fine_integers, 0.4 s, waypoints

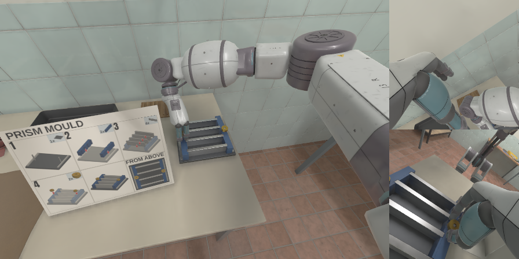R 624 -45 75, -1 -1 -100, -100 -4 1, 18, tips 22 37 153, 30 78 154, 5 73 155. L 665 -72 588, 0 0 -100, -100 0 0, 119, tips 22 14 152, 30 -130 154, 6 -130 154. Base. Head -11 49. Camera 204 -15 574, 65 -13 -75, -20 -98 0
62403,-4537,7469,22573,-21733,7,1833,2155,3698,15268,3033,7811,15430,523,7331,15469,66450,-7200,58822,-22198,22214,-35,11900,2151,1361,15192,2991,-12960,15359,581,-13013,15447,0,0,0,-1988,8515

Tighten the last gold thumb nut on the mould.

62209,-4521,7440,16354,-26716,17,371,2355,5618,14673,2984,6616,15034,582,6697,15218,66431,-7200,58837,-22195,22212,-29,11900,2151,1361,15192,2991,-12960,15360,581,-13013,15447,3,4,0,-1981,8528
